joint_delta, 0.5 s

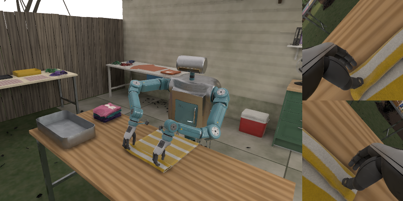R joints 105 21 -115 76 74 -53 63, 628 -117 848, -16 -1 -99, 99 4 -16, 35, tips 15 22 124, 21 72 126, 4 72 125. L joints 62 13 -41 78 26 -88 34, 625 123 848, -16 1 -99, -99 3 16, 34, tips 15 -22 124, 21 -72 125, 4 -72 125. Torso joints 246. Base. Camera 1403 690 1576, -72 -60 -34, -64 76 2

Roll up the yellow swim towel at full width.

R479479513435533502446499t500500500i500500500m500500500 L519483502437508521480501t500500500i500501500m500501500 B500500500
